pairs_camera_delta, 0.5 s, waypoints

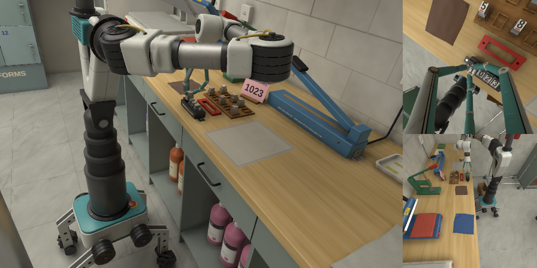R -49 -177 1152, -25 61 75, 40 77 -49, 18, tips 0 -14 199, 14 7 200, -14 7 200. Base. Camera 1424, 8 -83 -55

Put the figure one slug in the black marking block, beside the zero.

position x=-1 y=+11 z=+8 grip=-15 thumb thumb_x=+0 thumb_y=-1 thumb_z=+0 index index_x=-16 index_y=-2 index_z=-5 middle middle_x=+16 middle_y=-2 middle_z=-5 | base forward=+0 left=+0 turn_left=+0.0
